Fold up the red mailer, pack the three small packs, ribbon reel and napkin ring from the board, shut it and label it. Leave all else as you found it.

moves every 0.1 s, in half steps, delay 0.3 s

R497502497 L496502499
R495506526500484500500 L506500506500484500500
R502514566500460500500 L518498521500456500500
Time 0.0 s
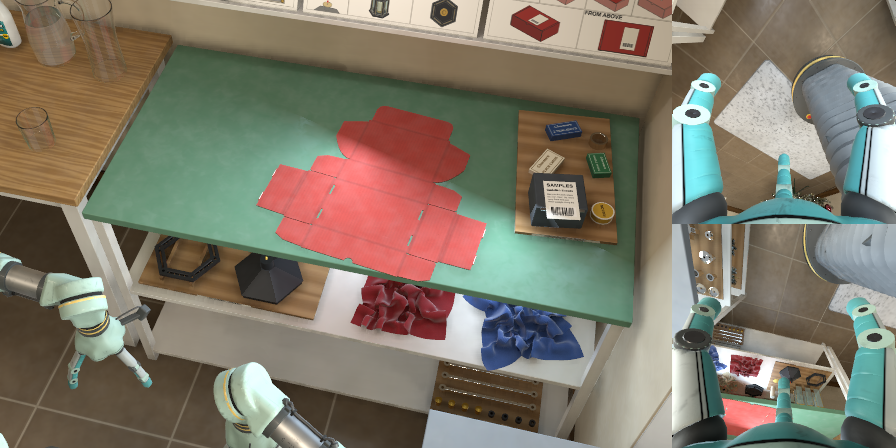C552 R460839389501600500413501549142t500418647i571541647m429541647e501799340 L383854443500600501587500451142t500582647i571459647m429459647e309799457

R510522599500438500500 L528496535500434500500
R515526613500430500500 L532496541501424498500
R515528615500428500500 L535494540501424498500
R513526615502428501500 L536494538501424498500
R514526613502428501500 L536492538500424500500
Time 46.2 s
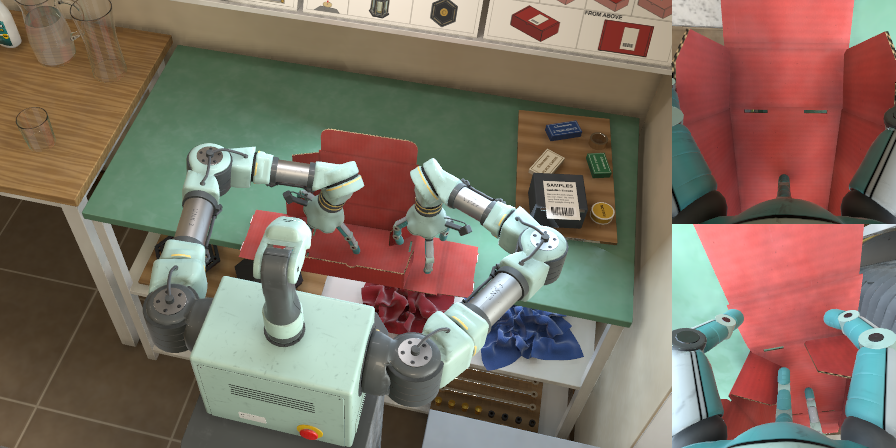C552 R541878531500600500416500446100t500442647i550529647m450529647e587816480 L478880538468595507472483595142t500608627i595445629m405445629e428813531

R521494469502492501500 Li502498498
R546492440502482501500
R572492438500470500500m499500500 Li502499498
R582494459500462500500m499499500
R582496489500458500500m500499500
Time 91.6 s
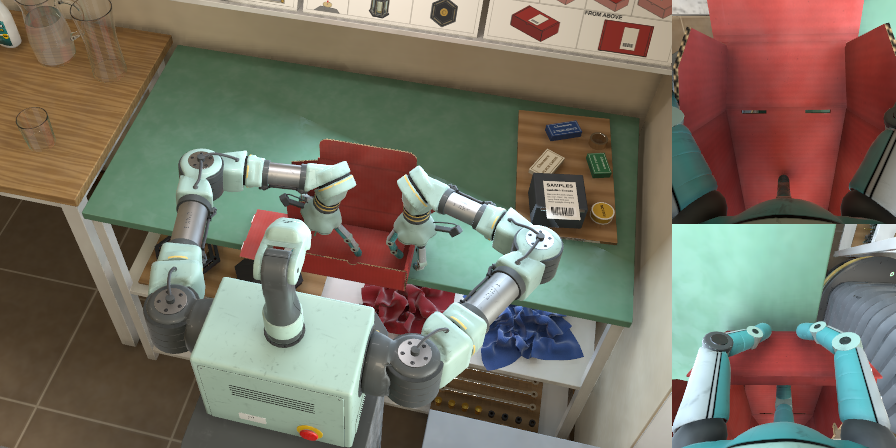C552 R537880524501600499432500427036t500475647i522513647m476514648e590818478 L479882538476597505475489596142t500609627i597444627m404444628e423817531

hold
Lm506503505
Rm504499499
L495510496499500508500
Rm504499499 L498508495500500511500t500499502i502499499
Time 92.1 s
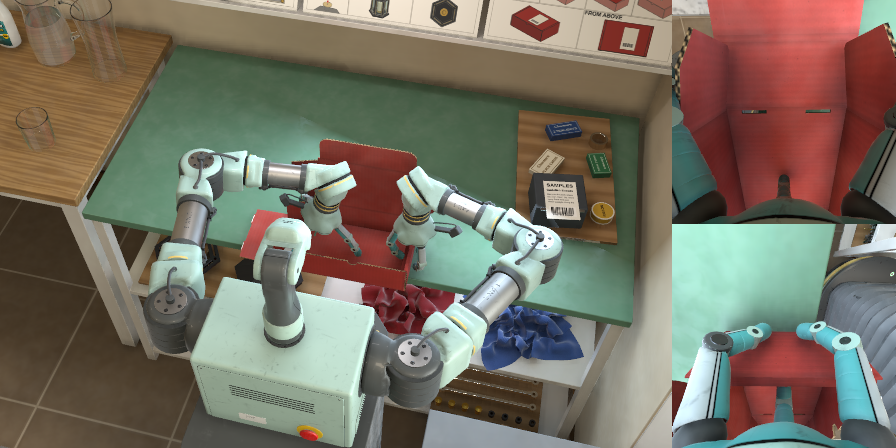C552 R537880524501600499432500427035t500475647i522513647m478512646e590818478 L479882538476597505475489596142t500609627i595445629m404445628e423817531

Rm504499499 L498504495500500513500
L498502495501502515500i501499499
L498502495501502515500t500499501
L499500496502502518500i498501501
Li498501501
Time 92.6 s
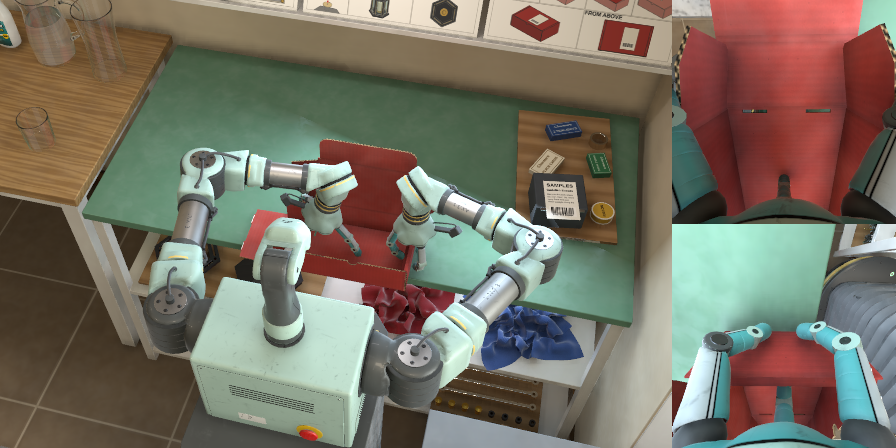C552 R537880524501600499432500427034t500475647i522513647m479512646e590818478 L479882537474596505475488596142t500609628i598444627m404445628e425816531

hold
Lt500500499m506502505
Rm502499500
hold
Lt500501499i502499498
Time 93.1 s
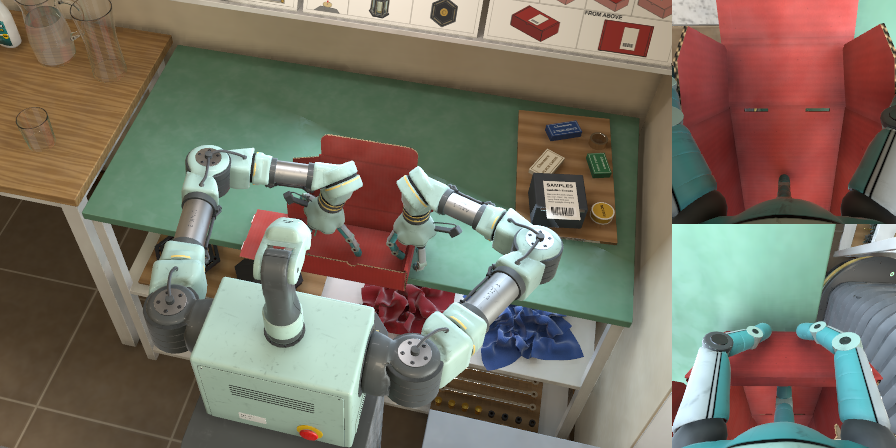C552 R537880524501600499432500427034t500475647i522513647m479512646e590818478 L479881537471596505475487596142t500608628i594446630m404445629e427814531

Lt500501499
Li503498497
hold
Rt500504500i496498500 Lm507502505
Rt500506500i495497500m501499500
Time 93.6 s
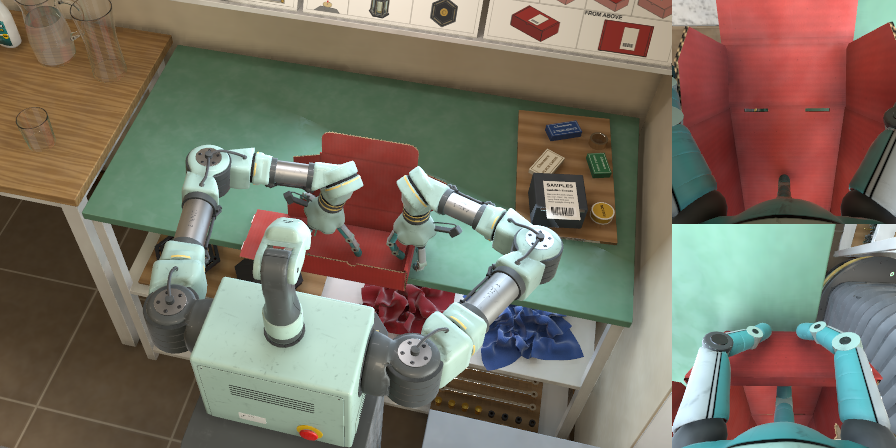C552 R537880524501600499432500427034t500475647i522513647m479512647e590818478 L479881537471595506475487596142t500609627i594446629m404445628e427814531

R499498496i495497500 Li502499498
Rt500506500i495497500
Rt500505500i495497500m501500500 Lt500501499i502499498
R499498497t500505500i495497500
R499496496t500505500i495497500 Lm505501504
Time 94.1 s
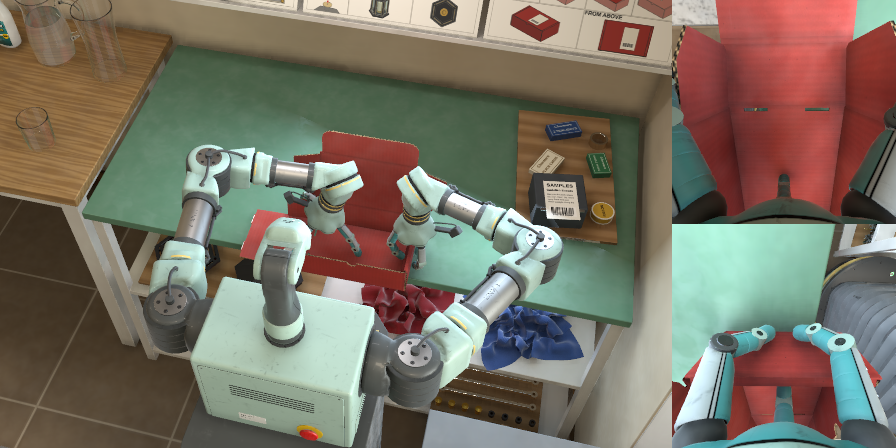C552 R537880524501600500432500427026t500481647i517510647m478512647e590818478 L480880537471595506475487596142t500609627i596445628m405445629e427814531

Rt500505500i495497500
Rt500506499i495497499
R497498497t500506499i494496499
Rt500506499i498499499
R499496496502500511500
